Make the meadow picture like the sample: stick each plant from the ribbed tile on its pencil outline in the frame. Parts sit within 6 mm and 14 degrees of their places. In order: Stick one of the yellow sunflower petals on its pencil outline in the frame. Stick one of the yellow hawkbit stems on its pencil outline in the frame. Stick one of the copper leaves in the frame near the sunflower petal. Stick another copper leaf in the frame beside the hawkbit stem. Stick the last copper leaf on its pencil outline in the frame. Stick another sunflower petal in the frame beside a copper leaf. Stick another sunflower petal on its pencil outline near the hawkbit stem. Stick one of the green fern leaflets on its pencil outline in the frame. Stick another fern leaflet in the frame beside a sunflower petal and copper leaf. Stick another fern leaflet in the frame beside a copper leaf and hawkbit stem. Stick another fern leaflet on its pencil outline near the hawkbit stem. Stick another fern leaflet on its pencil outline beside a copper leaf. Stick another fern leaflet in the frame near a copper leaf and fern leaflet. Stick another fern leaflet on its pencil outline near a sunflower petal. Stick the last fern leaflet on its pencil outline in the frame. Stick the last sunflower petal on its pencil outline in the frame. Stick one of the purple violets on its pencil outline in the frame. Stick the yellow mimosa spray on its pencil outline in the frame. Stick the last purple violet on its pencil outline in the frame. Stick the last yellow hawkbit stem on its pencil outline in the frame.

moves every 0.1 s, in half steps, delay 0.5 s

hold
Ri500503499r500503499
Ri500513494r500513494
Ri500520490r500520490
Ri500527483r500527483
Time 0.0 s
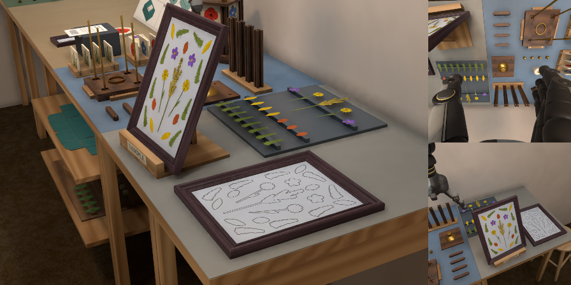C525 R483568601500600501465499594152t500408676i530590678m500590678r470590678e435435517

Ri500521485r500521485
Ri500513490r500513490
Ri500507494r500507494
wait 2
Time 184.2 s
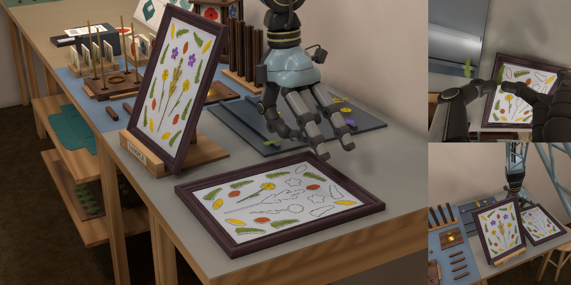C525 R535618510506599491559489420007t500483658i530617663m500513659r470617663e460459517

R500516409500494500500
R495524416500494500500
R494530436
R494530458500498500500
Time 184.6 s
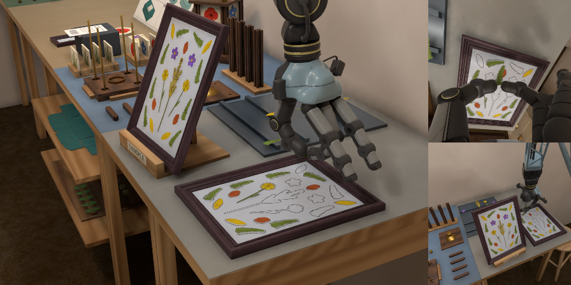C525 R540618489507599492563489423007t500483658i530617663m500513659r470617663e465458502

R496524480
R499516492
hold
R500502500
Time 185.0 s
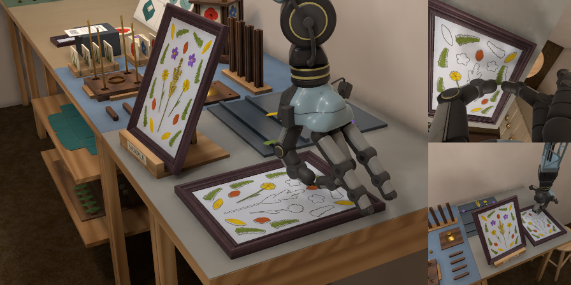C525 R539623471507599492567489426007t500483658i530617663m500513659r470617663e469460490

hold
hold
R500510500500494498500
R498518500498490498500
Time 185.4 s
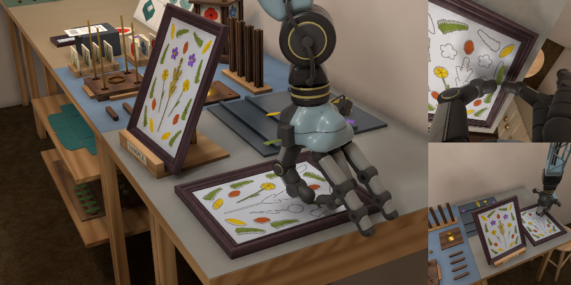C525 R539627468507599492567490427007t500483658i530617663m500513659r470617663e471462487

R498518498498492498500
R500512500
hold
hold
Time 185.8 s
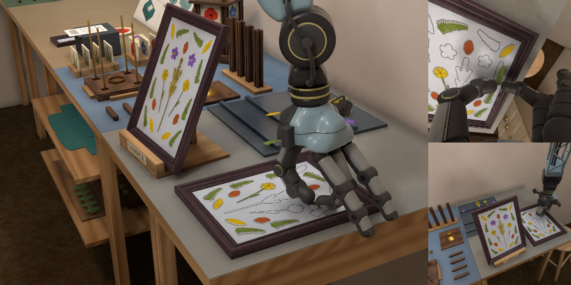C525 R539627468508599492568489428007t500483658i530617663m500513659r470617663e471463487

hold
R500502500m500499500
R500502500t500499499i500502499m500501500r500502499
Rt500496500i500505496m500505501r500505496
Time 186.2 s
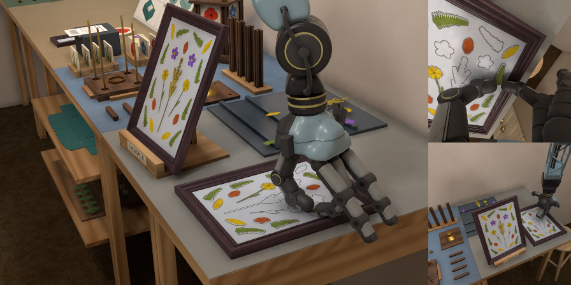C525 R539630468509599491571488431007t500483658i530617663m500513659r470617663e472464487

R500498500t500494500i500506495m500507500r500506495
R500496500i500504496m500506500r500504496
R500496500i500504496r500504496
Ri500503497
Ri500505496r500505496
